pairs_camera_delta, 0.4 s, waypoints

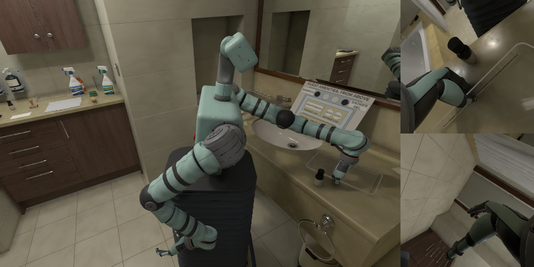R -144 473 884, -64 -1 76, -63 56 -53, 81, tips 13 -10 103, 18 89 104, 3 90 105. L 610 207 901, 36 62 69, 64 -71 30, 1, tips 13 -30 104, 18 -43 105, 4 -44 105. Base. Camera 1028, -6 -86 -50

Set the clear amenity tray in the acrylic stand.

R: position x=+0 y=-1 z=+1 rotation rx=-0.1 ry=+0.0 rz=+0.0 thumb thumb_x=+0 thumb_y=+0 thumb_z=+0 index index_x=+0 index_y=+0 index_z=+0 middle middle_x=+0 middle_y=+0 middle_z=+0 | L: position x=+0 y=-7 z=-4 rotation rx=+8.7 ry=+4.3 rz=-8.4 grip=-1 thumb thumb_x=+4 thumb_y=-32 thumb_z=-16 index index_x=-2 index_y=+19 index_z=-11 middle middle_x=+1 middle_y=+11 middle_z=-6 | base forward=+0 left=+0 turn_left=+0.0
